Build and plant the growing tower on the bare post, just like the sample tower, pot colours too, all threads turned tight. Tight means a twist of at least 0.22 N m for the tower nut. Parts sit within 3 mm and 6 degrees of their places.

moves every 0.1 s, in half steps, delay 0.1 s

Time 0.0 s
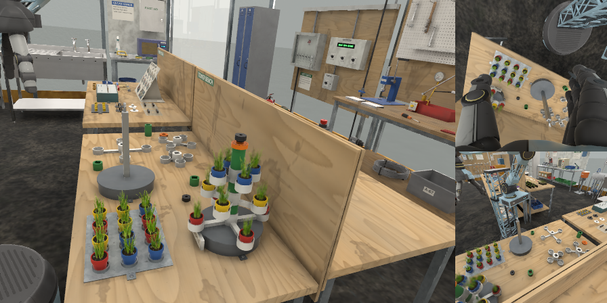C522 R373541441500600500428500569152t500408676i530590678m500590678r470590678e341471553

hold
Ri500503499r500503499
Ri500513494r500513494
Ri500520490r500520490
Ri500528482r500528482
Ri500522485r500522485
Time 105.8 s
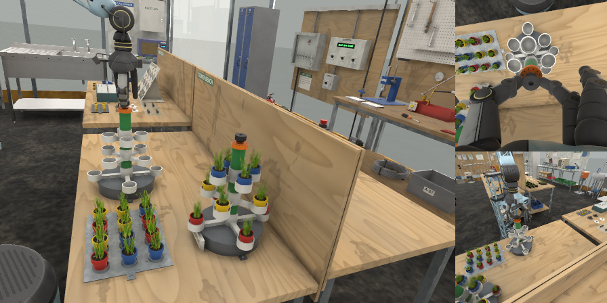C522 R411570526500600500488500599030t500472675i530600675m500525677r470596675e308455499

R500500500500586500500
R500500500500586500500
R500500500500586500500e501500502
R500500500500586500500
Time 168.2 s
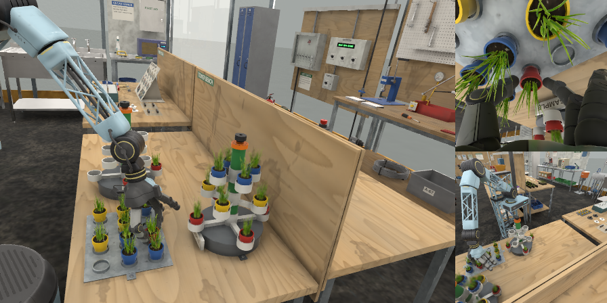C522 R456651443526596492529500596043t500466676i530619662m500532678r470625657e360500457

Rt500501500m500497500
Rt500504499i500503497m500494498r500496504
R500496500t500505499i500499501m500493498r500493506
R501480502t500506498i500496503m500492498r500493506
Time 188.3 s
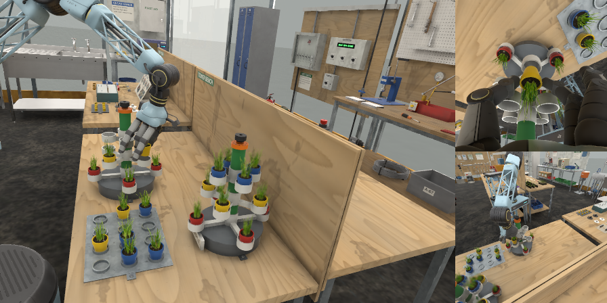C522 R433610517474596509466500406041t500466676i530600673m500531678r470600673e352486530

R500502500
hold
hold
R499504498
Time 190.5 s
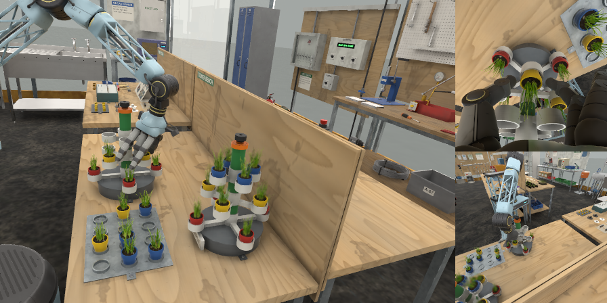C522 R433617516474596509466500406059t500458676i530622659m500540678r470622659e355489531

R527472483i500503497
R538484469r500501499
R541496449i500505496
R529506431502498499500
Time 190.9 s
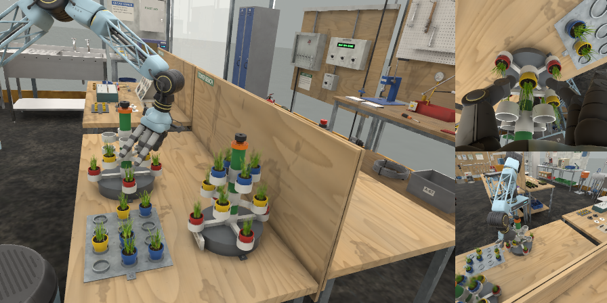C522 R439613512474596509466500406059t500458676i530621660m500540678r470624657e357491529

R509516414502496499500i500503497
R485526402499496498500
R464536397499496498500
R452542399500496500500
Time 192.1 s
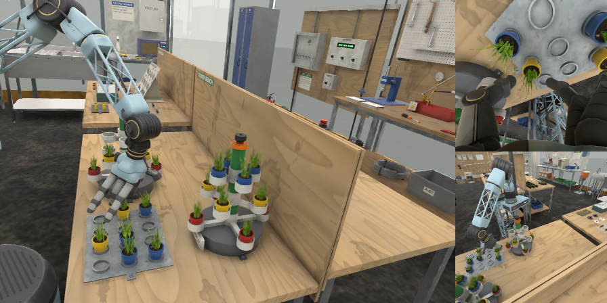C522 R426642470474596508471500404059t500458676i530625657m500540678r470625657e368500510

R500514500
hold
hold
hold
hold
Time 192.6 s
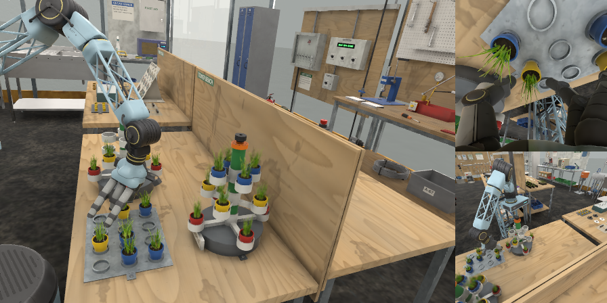C522 R426645470474596508471500404059t500458676i530625657m500540678r470625657e370502509

R499508503
R499514503t500502500m500498500
R500518500t500505500m500495500
R500518500t500503500i500498502r500498502
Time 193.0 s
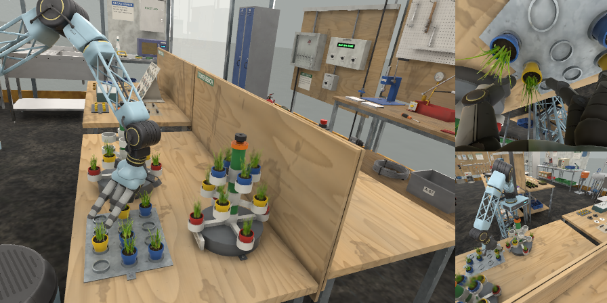C522 R426648470474596508471500404057t500459676i530625657m500539678r470625657e371503509

R500516500t500501500i500500501m500499500r500501500
R501512502t500503500m500498500
R500506500t500506500m500495500
Rt500509500m500495500
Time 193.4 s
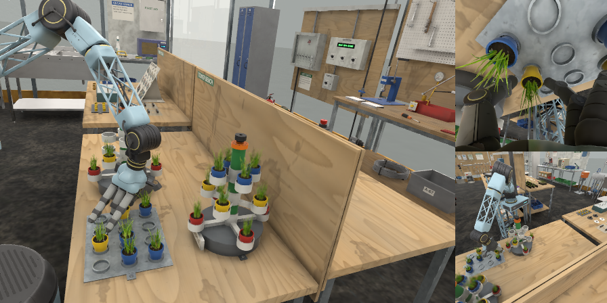C522 R426650470474596508471500404050t500462676i530624658m500535678r470625657e372505509

Rt500505500m500495500
R500500500t500505500m500495500
Rt500501500m500497500
Rt500504499i500498501m500493498r500498502
R500496500i500494505m500493498r500493506
R498478501t500506499i500492506m500491498r500491507
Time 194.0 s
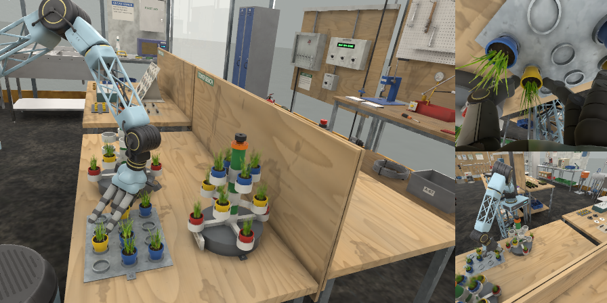C522 R426650470474596508471500404041t500467676i530621660m500532678r470623658e372505509

R498452505i500494504m500492498r500491507
R501420515500498500500i500497502r500493506
R508402528500496500500r500492505
R526398541500486500500i500503498r500494504
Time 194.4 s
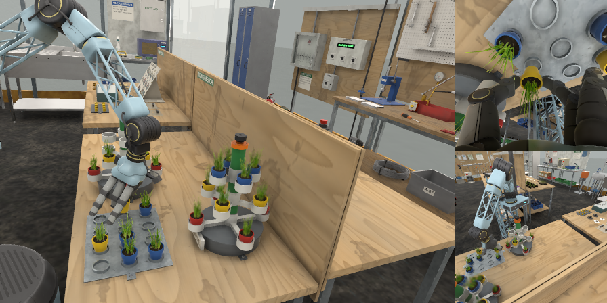C522 R426641472474596508471500404041t500467676i530609670m500531678r470614666e368499511

R543404557500476500500i500503498r500498501
R559420571499466503500
R569436584499458503500
R571452594501450502500
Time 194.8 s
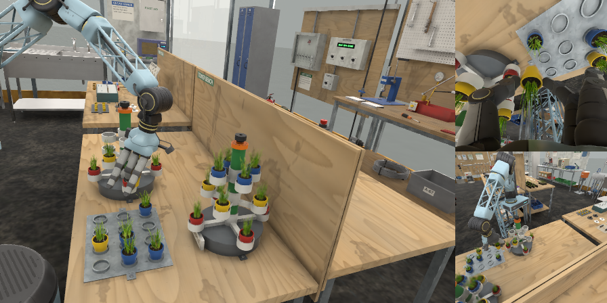C522 R436619485473596502491500400041t500467676i530609670m500531678r470605672e362493519

R565462599500446500500
R551470606500442500500
R538472611500438500500
R519476614500436500500
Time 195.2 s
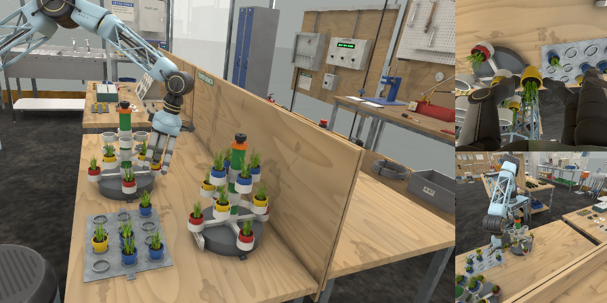C522 R449611506474596491531500405041t500467676i530609669m500531678r470605672e362497528

R500480617502436499500
R481482616502436499500
R467484614500438500500
R447488606500442500500
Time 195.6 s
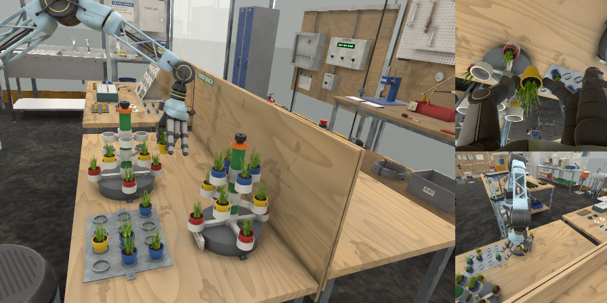C522 R449607527480596482567500426041t500467676i530609669m500531678r470605672e357494536

R433492596500446500500
R419496569500456500500
R412502544500468500500
R415510515500482500500
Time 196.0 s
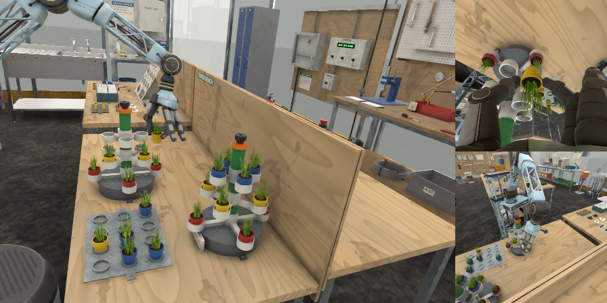C522 R436606547488596475591500458041t500467676i530609669m500531678r470605672e344485543

R427514495500492500500
R456520489
R480520492
R495514496
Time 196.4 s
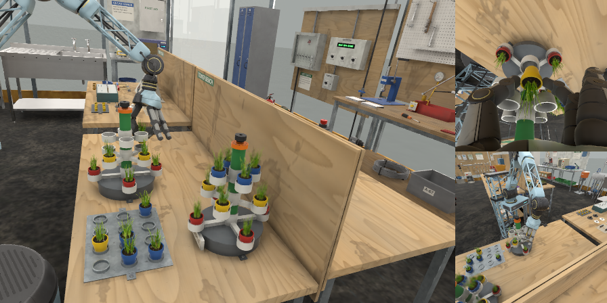C522 R421609548491596474594499466041t500467676i530609669m500531678r470605672e334477543

R499506498
hold
hold
R499506498501500502500
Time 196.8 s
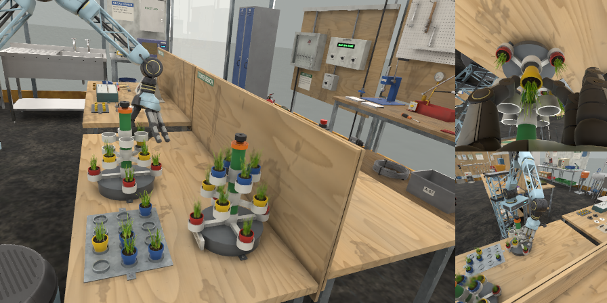C522 R421611547491596474594500466041t500467676i530609669m500531678r470605672e335477543

R496512497
R499524498
R500530500
R500528500
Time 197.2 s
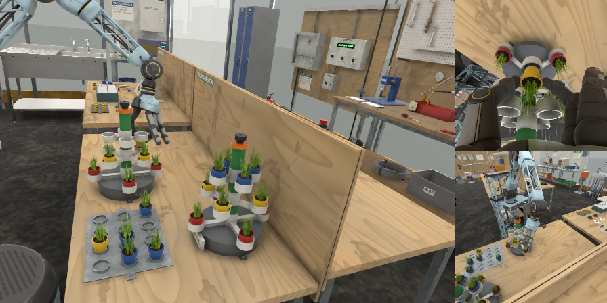C522 R420613547490596474594500466041t500467676i530609669m500531678r470605672e336478543

R500520500t500504499i500501499m500494499r500505497
R498512501t500501500m500498500r500502499
R500506500t500499500i500501500m500501500r500499500
R500502500i500502499r500498501
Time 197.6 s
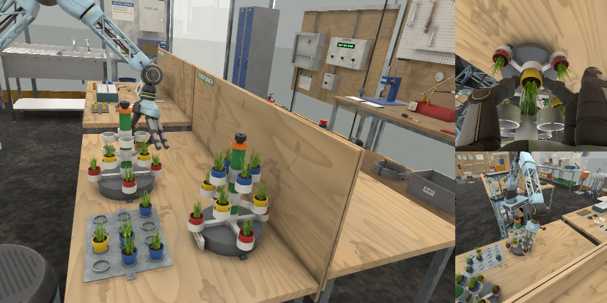C522 R420618547490596474594500466041t500467676i530607671m500532678r470607671e338480544

Rt500499500m500501500
Rt500499500m500501500r500501500
Rt500496500i500501499m500503500r500502499
Rt500492500i500506496m500507500r500507495
Rt500491500i500510492m500507500r500512492
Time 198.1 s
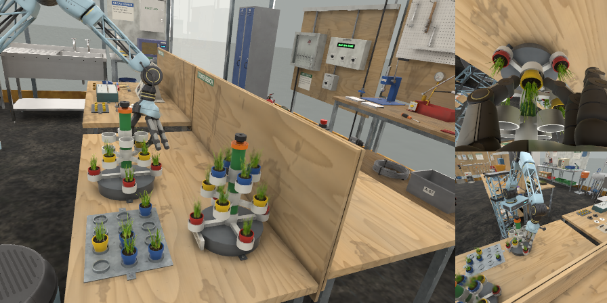C522 R420618547490596474594500466045t500465676i530609669m500534678r470606672e338481545

Rt500494500i500511491m500505500
Ri500510492r500512490
R501494502i500507494r500509492
R502476508r500507494
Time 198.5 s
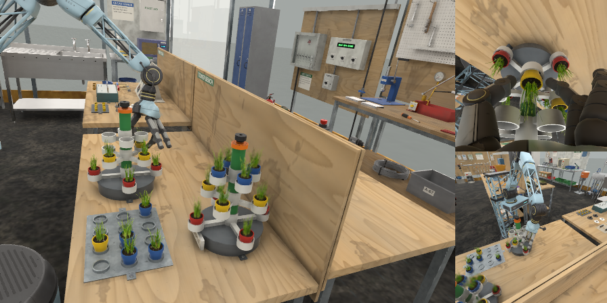C522 R420618547490596474594500466059t500458676i530622659m500540678r470619662e338480544

R502460521i500501499
R499452541i500504497
R487450557r500501499
R467446562i500502498
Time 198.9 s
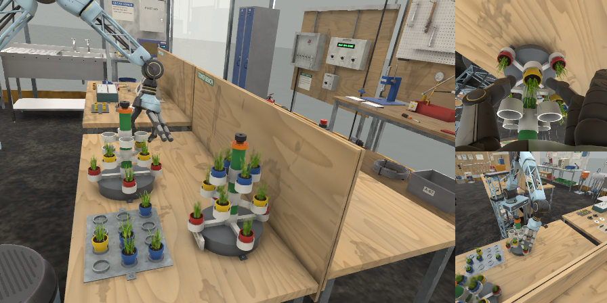C522 R420611552490596474594500466059t500458676i530622659m500540678r470624657e335479545

R441446556500504500500i500501499
R417452539500508500500
R399458519501512502500
R385464495501516502500
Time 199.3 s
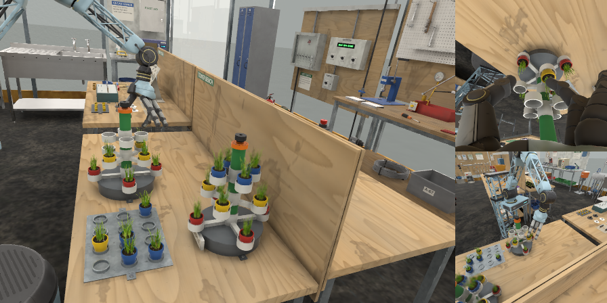C522 R406600563490596475593500462059t500458676i530625657m500540678r470625657e320469544

R381472474501522502500
R387478455499524503500
R400486437499528503500
R412492417499532503500
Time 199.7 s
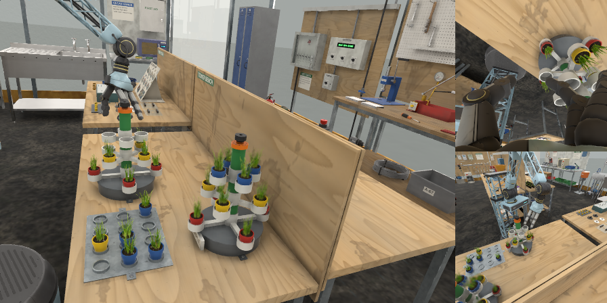C522 R385594559487596477587500450059t500458676i530625657m500540678r470625657e308461536

R428498400499534503500
R451504385499536503500
R474512376498538501500
R494520372498538501500
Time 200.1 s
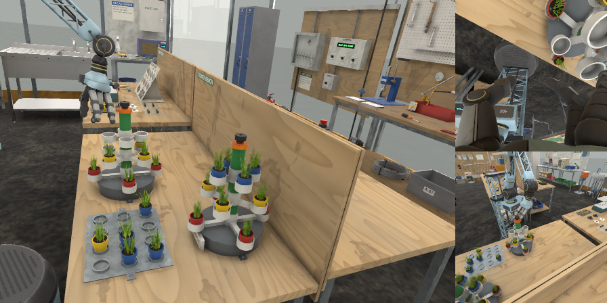C522 R369594539481596481572500431059t500458676i530625657m500540678r470625657e297454523

R510524373498538501500
R523528375498538501500
R531532378498536501500
R537534381500534500500
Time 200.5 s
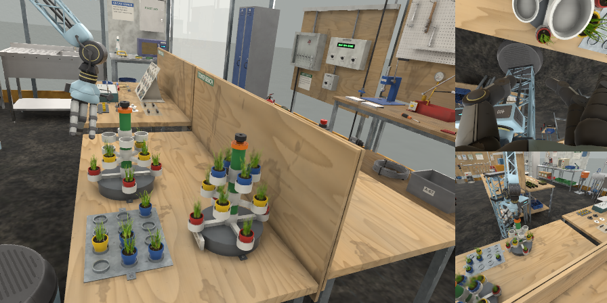C522 R370599513476596487550501413059t500458676i530625657m500540678r470625657e301454518

R544536385499532498500
R551538386497532499500
R552540387497532499500
R557542389497530499500e596542477
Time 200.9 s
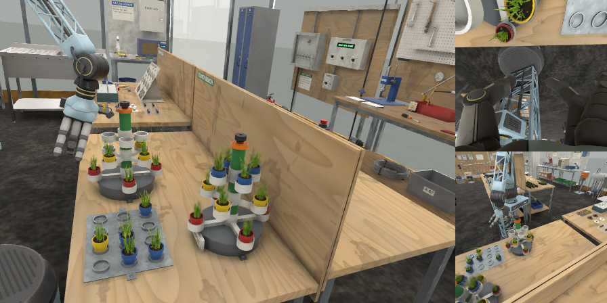C522 R380607485473596494524501403059t500458676i530625657m500540678r470625657e322462517

R557542389499528498500e596548468
R561544392499526498500e596554463
R564546394499524498500
R568548397499522498500
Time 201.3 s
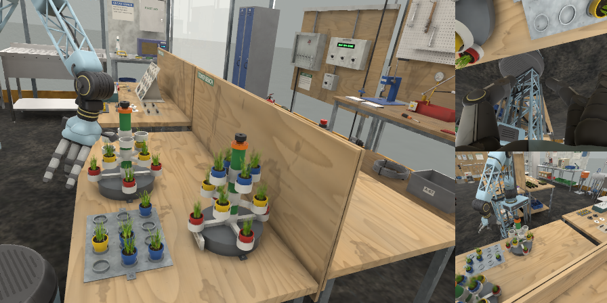C522 R393616462472596500503501400059t500458676i530625657m500540678r470625657e343474509

R569552399499520498500
R571554402498516496500
R573558410498512496500
R574560421499508498500
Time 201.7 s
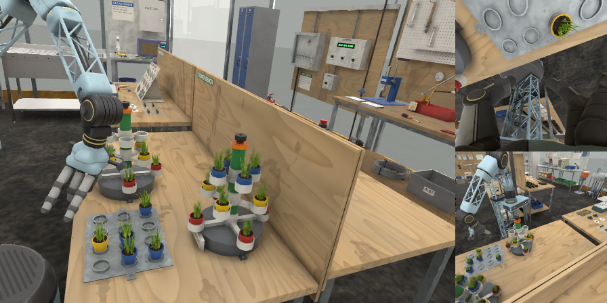C522 R405626443472596503491501400059t500458676i530625657m500540678r470625657e358486500

R571562438499504498500
R560558460
R544550481
R525538496
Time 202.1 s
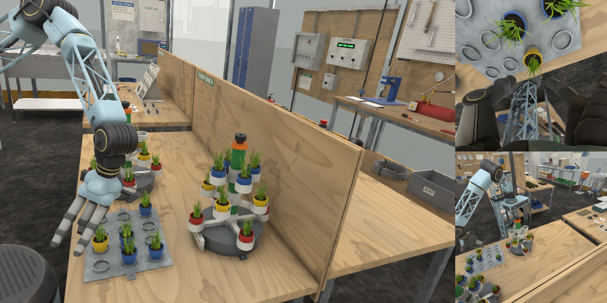C522 R419639429472596504486501401059t500458676i530625657m500540678r470625657e371503490

R511528503
hold
R501504502
hold
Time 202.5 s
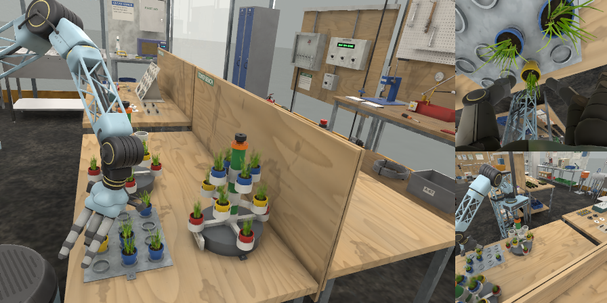C522 R423645428472596504487500401059t500458676i530625657m500540678r470625657e375509488

hold
hold
R501506502
R501514502t500502500m500498500
R501520502t500505500m500495500
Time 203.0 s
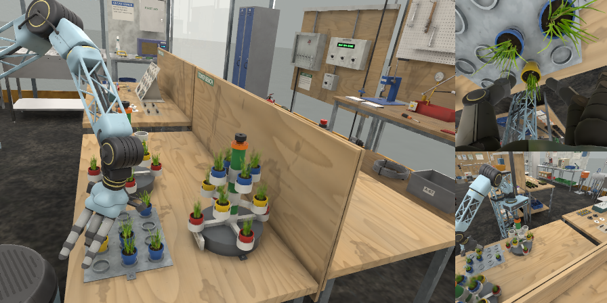C522 R423646428473596504487500401059t500458676i530625657m500540678r470625657e375509489

R501520502t500504499i500498502m500495499r500498502
R500516500t500501500i500499500m500499500r500500501
R500510500t500503500i500499500m500498500
R500506500t500505500i500501499m500496500
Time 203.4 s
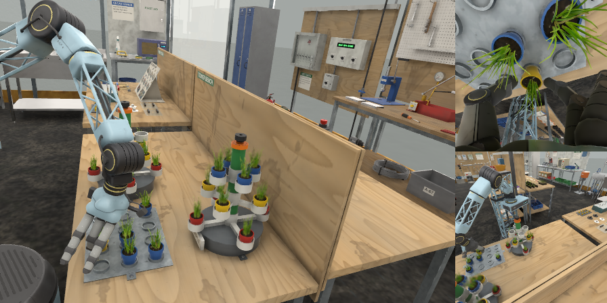C522 R423650429473596504487500401052t500461676i530623658m500536678r470625657e376511488

hold
Rt500505500m500495500r500501499
Rt500505500m500496500
Rt500505500m500496500
Rt500502499i500499501m500497499
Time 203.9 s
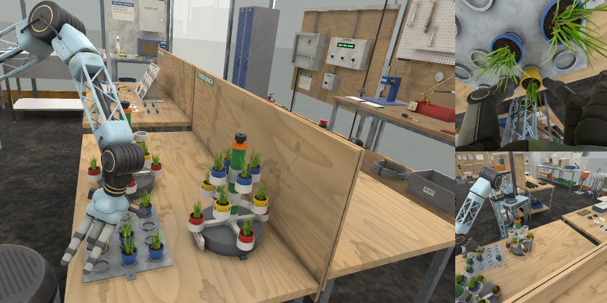C522 R423651429473596504487500401042t500467676i530625657m500532678r470623659e376512488

Rt500504499i500494505m500492498r500498501
Ri500493506r500494505
Rt500505499i500493506m500492498r500493506
Ri500492506r500495504
Ri500492506r500497502
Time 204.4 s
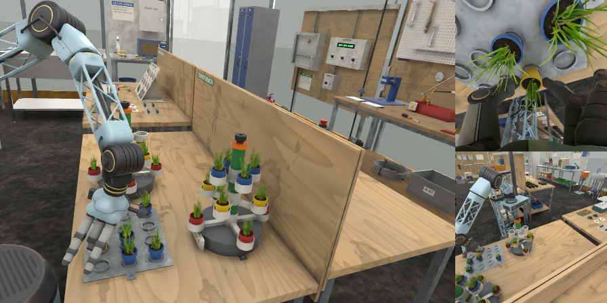C522 R423651429473596504487500401041t500467676i530618663m500531678r470615665e376512488

Ri500492506r500497502
Ri500492505
R500496500i500493505r500496502
R498478501
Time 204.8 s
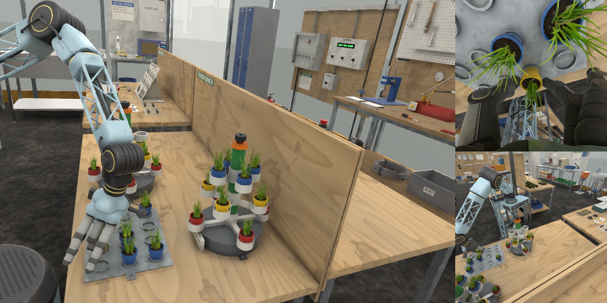C522 R423651429473596504487500401041t500467676i530610669m500531678r470612668e376512488

R496458505i500495502r500496503
R486436521i500499500r500494503
R473424539500496500500
R458414558500482500500i500497501r500499501
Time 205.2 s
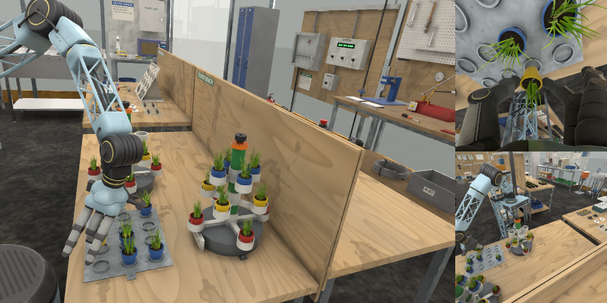C522 R421641431473596504487500401041t500467676i530603672m500531678r470605672e370502492

R448412570499466503500r500497501
R448414577499450503500
R448420577499438503500r500501499
R447426575501430502500r500499500
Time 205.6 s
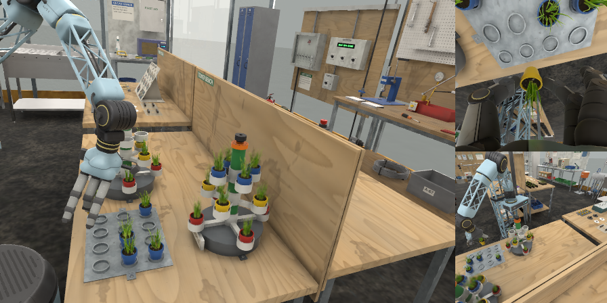C522 R412625444473596497509500400041t500467676i530600673m500531678r470601673e359487502

R449432576501424502500
R453436574499420503500
R454442571499420503500
R455446569499420503500
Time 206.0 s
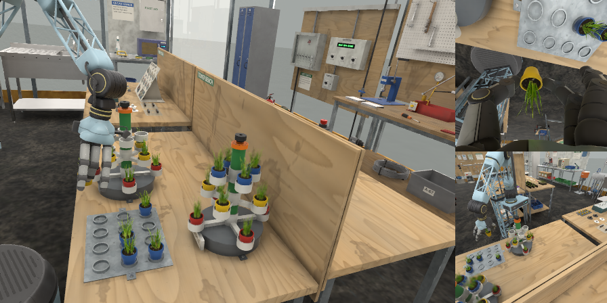C522 R402610459479596483560499420041t500467676i530600673m500531678r470600673e337469510

R456450568501420502500
R458454571500422500500
R458458571500422500500
R459464573499422503500
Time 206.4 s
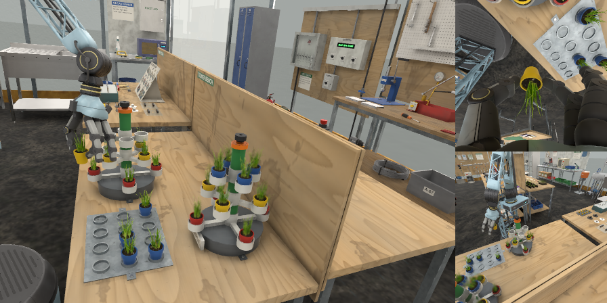C522 R392598476494596473597499474041t500467676i530600673m500531678r470600673e307455510

R460468575499422503500
R464476582501422502500
R464482587500422500500
R468494591500428500500
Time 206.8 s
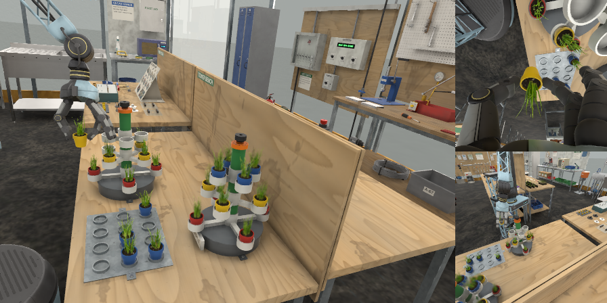C522 R384592493509596474595500532041t500467676i530600673m500531678r470600673e288450505

R473504595501434502500
R479512594501442502500
R487516592503448501500
R495518595503448501500
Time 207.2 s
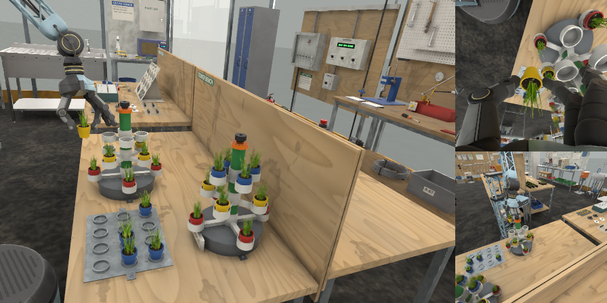C522 R379593510519596479572500569041t500467676i530600673m500531678r470600673e282449504

R508520597503448501500
R525530586503454501500
R539542566503466501500
R547552539502482499500
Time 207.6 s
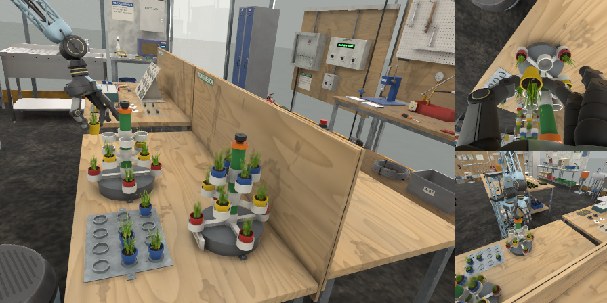C522 R380597530525596488542500591041t500467676i530600673m500531678r470600673e286450509

R548556518502494499500
R533548503
R519536497
R507518496
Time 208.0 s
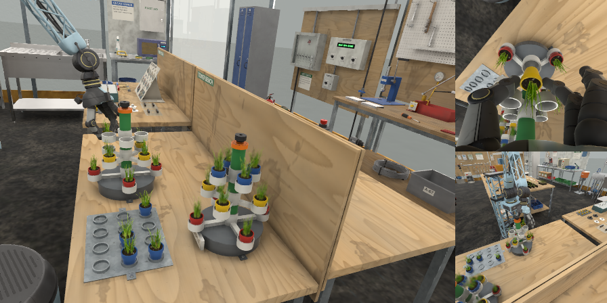C522 R389608536526596490534500594041t500467676i530600673m500531678r470600673e300454517

R504506498
R501502497
hold
hold
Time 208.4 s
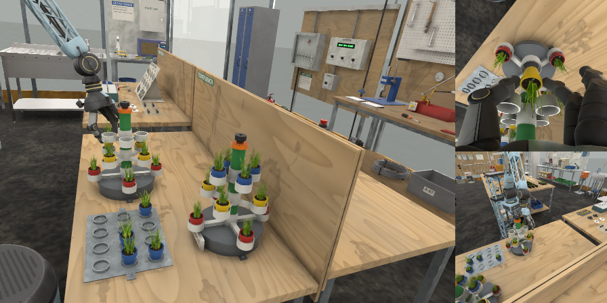C522 R390611535526596491534500594041t500467676i530600673m500531678r470600673e302455519

hold
R499506498498500501500
R497512499
R498524501
R498530501
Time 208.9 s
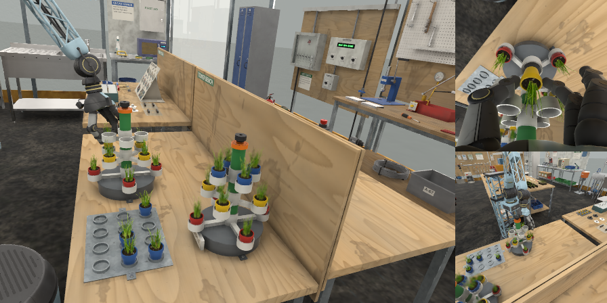C522 R390612535526596490534501594041t500467676i530600673m500531678r470600673e303455519

R500530500
R500524500t500504499m500494499
R500512500t500501500m500498500
R500504500t500499500m500501500
